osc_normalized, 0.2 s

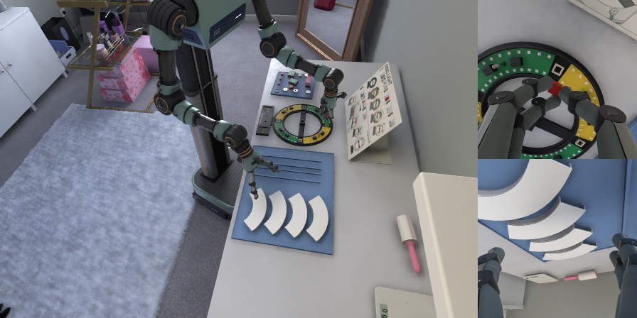R 470 -290 136, 55 0 -83, 0 100 0, 126, tips 0 -75 146, 12 74 147, -12 74 147. L 492 240 76, -1 7 -100, 75 -66 -5, 1, tips 0 10 145, 12 -13 147, -12 -3 145. Base. Camera 845 -866 1121, -42 48 -77, 81 58 -8

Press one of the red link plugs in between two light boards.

[0.000, 0.000, 0.000, 0.000, 0.000, 0.000, -1.00, 0.000, 0.000, 0.000, 0.000, 0.000, 0.000, 0.000, 0.000, 0.000, 0.019, 0.023, -0.051, 0.011, -0.011, 0.008, 1.00, 0.000, 0.000, 0.000, 0.000, 0.000, 0.000, 0.000, 0.000, 0.000, 0.000, 0.000, 0.000]
